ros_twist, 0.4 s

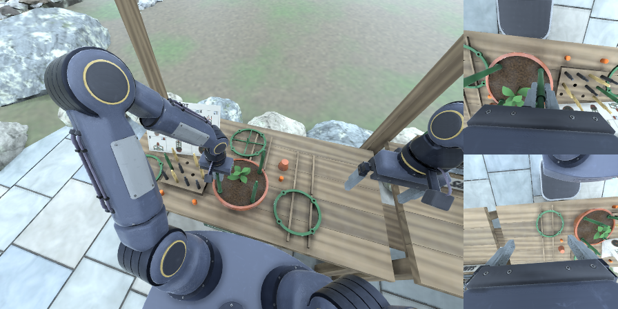R 321 -260 483, 0 0 -100, 0 100 0, 110. L 366 169 258, 0 0 -100, 0 100 0, 15. Base. Camera 42 20 901, 56 16 -81, 28 -96 0

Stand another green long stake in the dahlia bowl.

right_twist: {linear: {x: 0.000, y: 0.000, z: 0.000}, angular: {x: 0.00, y: 0.00, z: 0.00}}
right_gripper: {position: 0.110}
left_twist: {linear: {x: -0.001, y: 0.000, z: -0.021}, angular: {x: 0.00, y: 0.00, z: 0.00}}
left_gripper: {position: 0.000}
cmd_vel: {linear: {x: 0.000, y: 0.000}, angular: {z: 0.000}}
